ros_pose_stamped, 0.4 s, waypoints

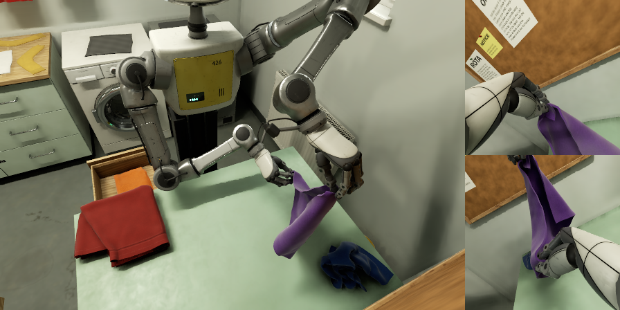R 508 195 1024, 39 79 -47, 90 -43 2, 0, tips 17 43 135, 26 54 136, 8 54 136, -11 52 131. L 708 118 1273, 31 13 -94, -87 -36 -34, 0, tips 19 -52 133, 26 -66 137, 6 -65 133, -11 -61 131. Base. Camera 913 -241 1748, -60 28 -75, 38 92 5
right_pose: {position: {x: 0.5078, y: 0.1950, z: 1.0239}, orientation: {x: -0.723, y: -0.462, z: -0.441, w: 0.266}}
right_gripper: {position: 0.0000}
right_thumb: {thumb_x: 0.0173, thumb_y: 0.0435, thumb_z: 0.1347}
right_index: {index_x: 0.0261, index_y: 0.0537, index_z: 0.1356}
right_middle: {middle_x: 0.0078, middle_y: 0.0536, middle_z: 0.1363}
right_ring: {ring_x: -0.0114, ring_y: 0.0515, ring_z: 0.1313}
left_pose: {position: {x: 0.7083, y: 0.1184, z: 1.2730}, orientation: {x: -0.820, y: 0.546, z: -0.096, w: 0.142}}
left_gripper: {position: 0.0000}
left_thumb: {thumb_x: 0.0189, thumb_y: -0.0523, thumb_z: 0.1332}
left_index: {index_x: 0.0257, index_y: -0.0657, index_z: 0.1367}
left_middle: {middle_x: 0.0065, middle_y: -0.0647, middle_z: 0.1325}
left_ring: {ring_x: -0.0111, ring_y: -0.0606, ring_z: 0.1310}
base: {forward: 0.0000, left: 0.0000, turn_left: 0.000}

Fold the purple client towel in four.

right_pose: {position: {x: 0.4853, y: 0.1770, z: 1.0647}, orientation: {x: -0.721, y: -0.501, z: -0.407, w: 0.251}}
right_gripper: {position: 0.0003}
right_thumb: {thumb_x: 0.0238, thumb_y: 0.0865, thumb_z: 0.1099}
right_index: {index_x: 0.0178, index_y: 0.0289, index_z: 0.1230}
right_middle: {middle_x: 0.0047, middle_y: 0.0382, middle_z: 0.1277}
left_pose: {position: {x: 0.7206, y: 0.1414, z: 1.2734}, orientation: {x: -0.819, y: 0.547, z: -0.095, w: 0.143}}
left_thumb: {thumb_x: 0.0236, thumb_y: -0.0888, thumb_z: 0.1094}
left_index: {index_x: 0.0207, index_y: -0.0355, index_z: 0.1228}
left_middle: {middle_x: 0.0063, middle_y: -0.0596, middle_z: 0.1303}
left_ring: {ring_x: -0.0111, ring_y: -0.0612, ring_z: 0.1310}
base: {forward: 0.0004, left: 0.0001, turn_left: 0.000}
